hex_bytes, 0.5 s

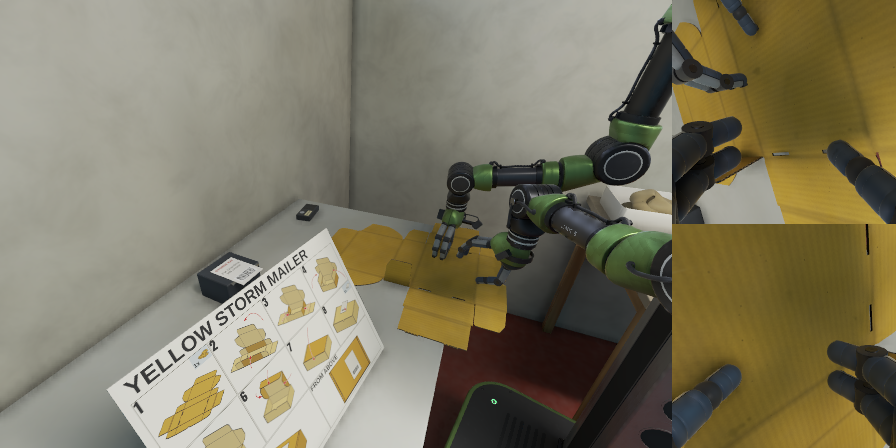R 323 544 807, -29 85 -43, -48 -52 -71, 60, tips 0 -39 145, 12 38 147, -12 38 147. L 354 488 669, -40 76 51, 45 65 -61, 60, tips 0 39 146, 12 -38 147, -12 -38 147. Base. Camera 582, 0 48 88, 100 0 0

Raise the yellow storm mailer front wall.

8008008008008008005C1800800800800800800800800800A89AB07268A750E4CC85C800800800800800800800800800800800800
